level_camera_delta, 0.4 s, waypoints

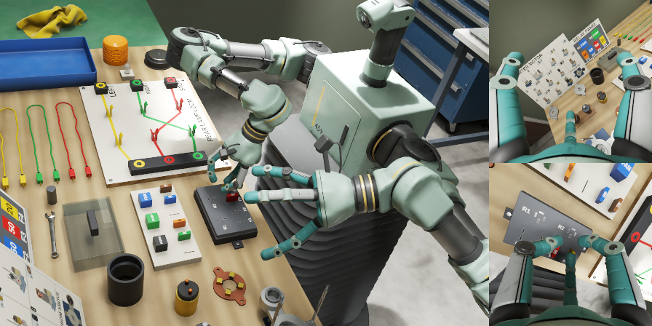R 87 878 942, -33 94 -10, -35 -2 94, 27, tips 0 -22 147, 19 11 146, -19 11 146. L 122 603 597, -94 35 1, -1 -6 100, 142, tips 0 82 147, 71 -41 147, -71 -41 147. Base. Camera 971, 10 65 75, 99 -16 0

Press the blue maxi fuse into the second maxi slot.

R404501492498499500501t500500500i501501500m499501500 L499500500500500500500 B500500500
